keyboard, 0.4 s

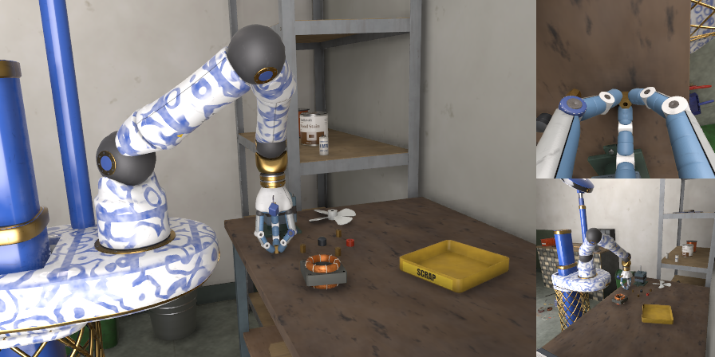R 0 402 1079, 1 100 -1, -86 1 51, 9, tips 0 -13 146, 11 6 146, -10 6 147. Base. Camera 420, -1 21 98, 100 5 0

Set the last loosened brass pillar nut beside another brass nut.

> r1 z7 thumb 0 -7 1 index 6 4 1 middle -6 4 1
